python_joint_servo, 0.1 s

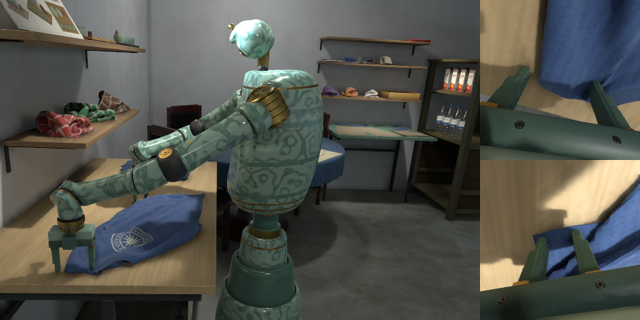R joints 55 24 -70 69 84 -94 -40, 511 -169 815, 1 1 -100, -94 -35 -2, 32. L joints 62 23 -59 31 86 -86 -52, 578 349 816, 0 -1 -100, -99 -16 0, 79. Torso joints 391. Base. Camera 173 1282 1397, -5 -96 -26, -100 4 5
right.servo_j([0.967, 0.416, -1.223, 1.212, 1.467, -1.638, -0.696])
right.gripper.move(0.032)
left.servo_j([1.083, 0.408, -1.038, 0.536, 1.508, -1.502, -0.914])
left.gripper.move(0.079)
torso.move(0.391)
base.move(0.000, 0.000, 0.000)

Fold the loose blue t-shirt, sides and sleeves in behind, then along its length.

right.servo_j([0.965, 0.413, -1.224, 1.204, 1.463, -1.633, -0.700])
left.servo_j([1.079, 0.406, -1.040, 0.533, 1.499, -1.487, -0.919])
